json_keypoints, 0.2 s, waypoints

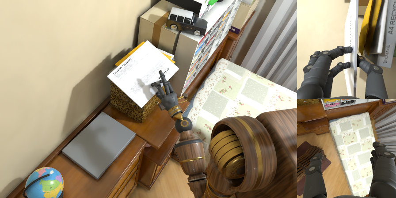R 417 -366 621, 43 2 -90, 51 -83 23, 126, tips 0 -75 145, 23 74 147, 0 74 147, -23 74 147. L 563 303 436, 92 32 22, 21 7 -98, 80, tips 0 23 144, 23 6 137, 0 -75 146, -23 7 137. Camera -181 606 1291, 59 -22 -78, -22 -97 11
{"right": {"points": [364.5, -368.5, 729.3, 379.4, -305.7, 604.5, 453.9, -426.8, 638.0], "thumb": [0.0, -75.4, 145.1], "index": [23.0, 73.7, 146.7], "middle": [0.0, 73.7, 146.7], "ring": [-23.0, 73.8, 146.7]}, "left": {"points": [452.5, 265.2, 410.0, 573.6, 306.6, 387.6, 552.9, 299.5, 485.0], "thumb": [0.0, 23.0, 144.3], "index": [23.0, 5.8, 137.0], "middle": [0.0, -74.5, 146.5], "ring": [-23.0, 6.7, 136.6]}}

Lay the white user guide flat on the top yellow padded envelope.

{"right": {"points": [368.9, -366.8, 728.7, 383.4, -303.9, 603.9, 458.4, -424.7, 637.1], "thumb": [0.0, -75.3, 145.1], "index": [23.0, 73.6, 146.8], "middle": [0.0, 73.6, 146.8], "ring": [-23.0, 73.6, 146.8]}, "left": {"points": [467.6, 265.8, 418.0, 587.5, 304.1, 399.0, 572.3, 299.1, 482.3], "thumb": [0.0, -3.4, 132.6], "index": [23.0, 21.0, 126.1], "middle": [0.0, -73.7, 147.3], "ring": [-23.0, 22.0, 125.4]}}
